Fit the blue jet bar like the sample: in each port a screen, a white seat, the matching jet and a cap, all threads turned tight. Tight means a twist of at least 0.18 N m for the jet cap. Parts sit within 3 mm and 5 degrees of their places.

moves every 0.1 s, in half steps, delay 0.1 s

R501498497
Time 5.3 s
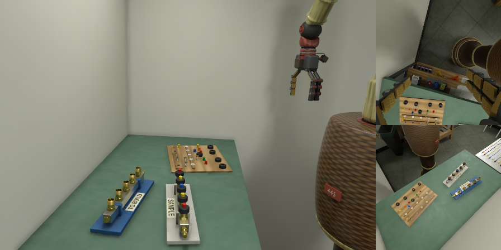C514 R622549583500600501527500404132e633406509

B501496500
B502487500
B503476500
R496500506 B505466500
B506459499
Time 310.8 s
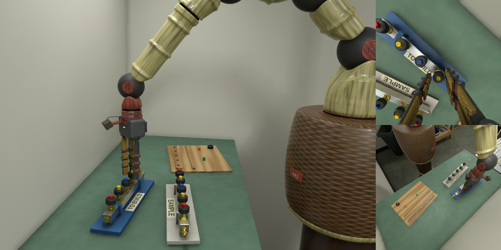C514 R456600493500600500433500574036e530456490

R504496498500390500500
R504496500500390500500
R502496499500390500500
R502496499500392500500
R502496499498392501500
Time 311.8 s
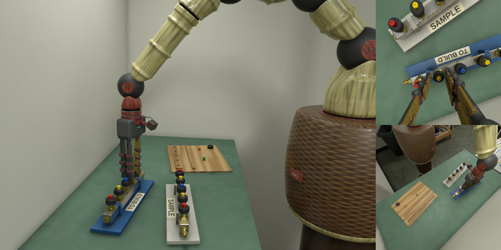C514 R456600493500600500466500406036e530456490

R502496499500390500500
R502496499498390501500
R504496498498390501500
R504496498500392500500
R501496497500390500500
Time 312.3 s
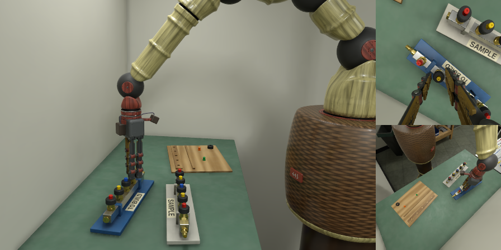C514 R456600493500600500563499423036e530456490

R501496497498390501500
R502496499498390501500
R504496498501390502500
R504494498501390502500
R504494498500392500500
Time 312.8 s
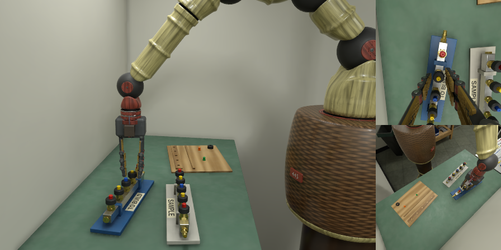C514 R456600493500600500599500514036e530456490

R502496499498392501500
R502498499498390501500
R502496499500398500500
R504496498500436500500
R503496497500476500500
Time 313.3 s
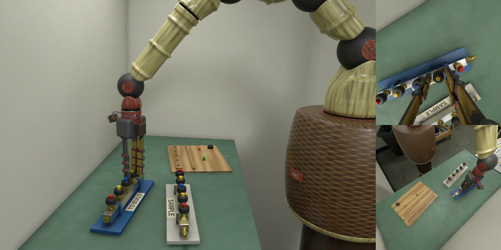C514 R456600493500600500541500591036e530456490

hold
R502494499500502500486
hold
hold
hold
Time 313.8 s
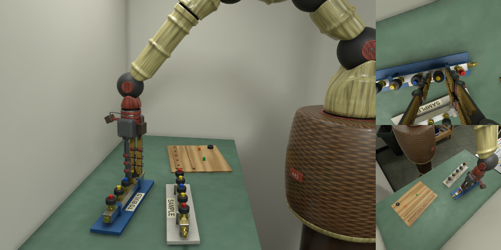C514 R456600493500600500532500595036e530456490

hold
hold
hold
R504498498500500500494
R504498498500506500500
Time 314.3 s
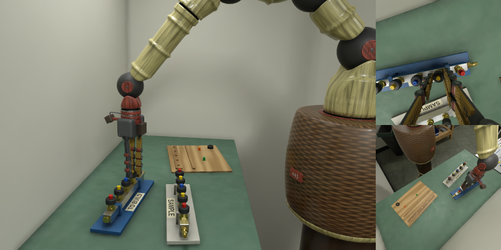C514 R456600493500600500532500595027e530456490

R504498498500544500500
R502498499501586502500
R502498499501606502500
R502498499502610499500
R502498499502610499500
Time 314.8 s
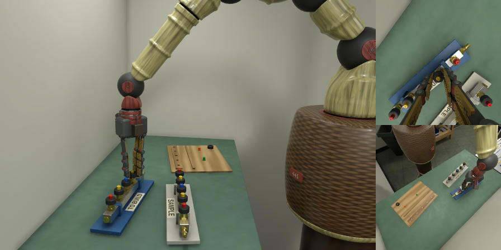C514 R456600493500600500582500558027e530455490

R502498499500610500500
R502498499500610500500
R502498499502610499500
R502498499502610499500
R502498499500610500500
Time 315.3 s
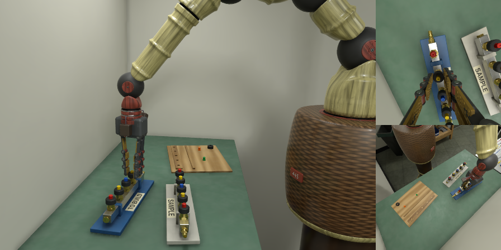C514 R456600493500600500591500460027e530456490

R502498499500610500500
R502498499502610499500
R502498499502610499500
R502498499501608502500
R502498499501608502500
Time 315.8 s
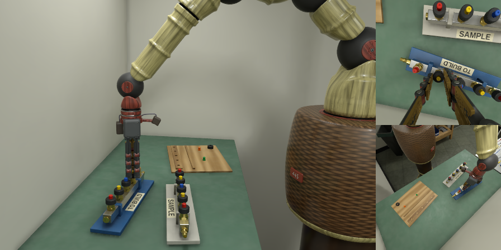C514 R456600493501600500512500401027e530456490

R502498499503610501500
R502498499502610499500
R502498499502610499500
R502498499502610499500
R502498499502610499500
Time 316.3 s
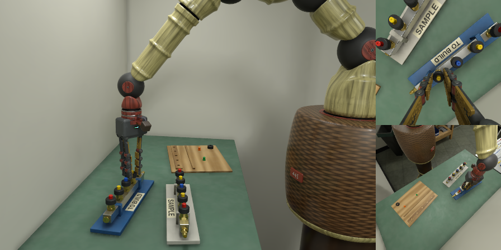C514 R456600493500600499422500438027e530456490

R502498499502610499500
R502498499502610499500
R502498499502610499500
R502498499502608499500
R502498499502608499500
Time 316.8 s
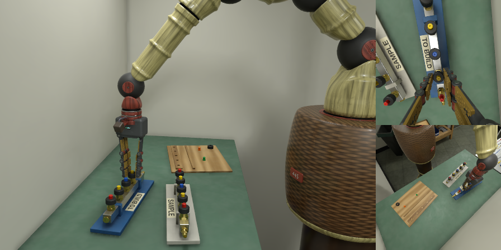C514 R456600493500600500406500535027e530456490

R502498499500610500500
R502498499500610500500
R502498499500602500500
R502498499500564500500
R504498498500524500500
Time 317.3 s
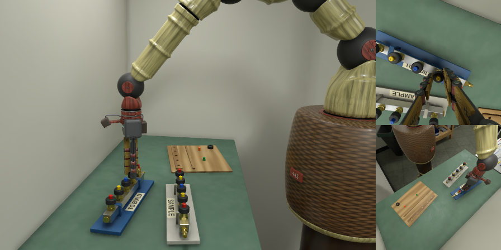C514 R456600493500600500478500598027e530456490

hold
hold
R504498498500498500510
R504498498500498500509
hold
hold
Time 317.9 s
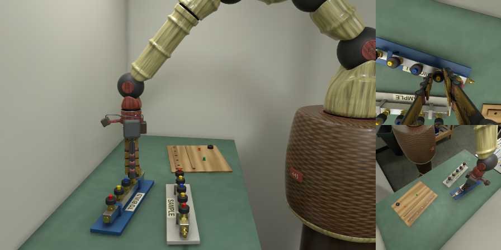C514 R456600493500600499480501598027e530456490

hold
R502496499
R502494499500494500500
R502494499500456500500
R502496499500414500500
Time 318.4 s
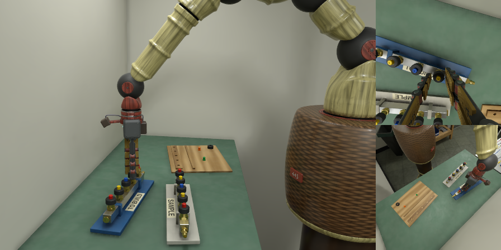C514 R456600493500600500474501597036e530456490

R502496499501394502500
R504496498500390500500
R504496498500390500500
R502496499498390501500
R503496501498390501500
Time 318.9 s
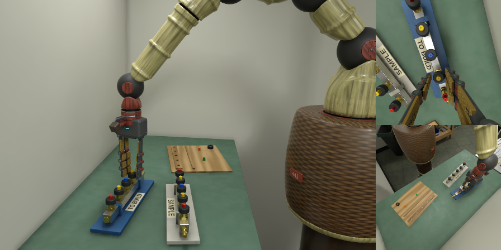C514 R456600493500600500405500531036e530456489

R504496500500390500500
R504496498500392500500
R502496499500392500500
R502496499500390500500
R502496499500390500500
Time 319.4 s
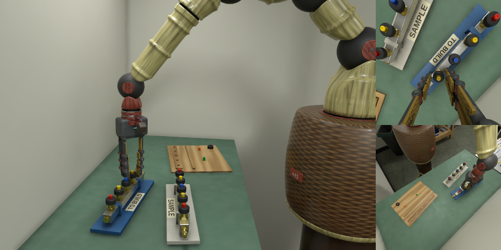C514 R456600493500600500431500427036e530456490

R502496499498390501500
R502496499498392501500
R504496498500392500500
R504496498500390500500
R502496499500390500500
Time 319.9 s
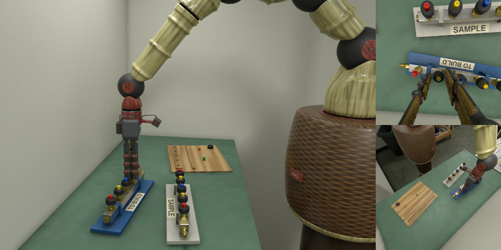C514 R456600493500600500517500401036e530456490

R502496499500390500500
R502496499500390500500
R502496499500392500500
R502496499498392501500
R503496497498390501500
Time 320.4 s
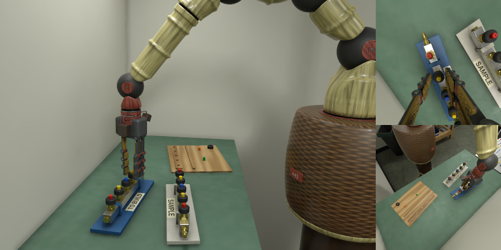C514 R456600493500600500593500463036e530456490

R504496498500390500500
R502496499501390502500
R501496497498392501500
R503496497498392501500
R504498498500390500500
